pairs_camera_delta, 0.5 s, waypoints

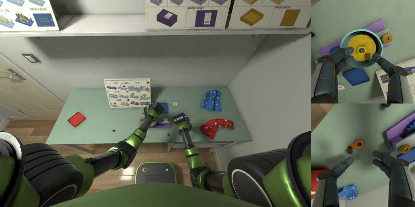R 227 197 953, 1 26 97, -87 -48 13, 45, tips 0 -32 146, 12 30 147, -12 31 147. L -51 124 967, -1 54 84, -87 -42 26, 43, tips 0 31 146, 12 -30 147, -12 -29 147. Base. Head 0 57. Camera 1796, 0 -54 -84

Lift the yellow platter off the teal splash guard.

R: position x=+0 y=+1 z=-1 rotation rx=-0.5 ry=+0.6 rz=+3.2 grip=+1 thumb thumb_x=+0 thumb_y=+0 thumb_z=+0 index index_x=+0 index_y=+0 index_z=+0 middle middle_x=+0 middle_y=+0 middle_z=+0 | L: position x=+3 y=+16 z=+28 rotation rx=+0.0 ry=+0.4 rz=-0.2 grip=-1 thumb thumb_x=+0 thumb_y=+0 thumb_z=+0 index index_x=+0 index_y=+1 index_z=+1 middle middle_x=+0 middle_y=+0 middle_z=+0
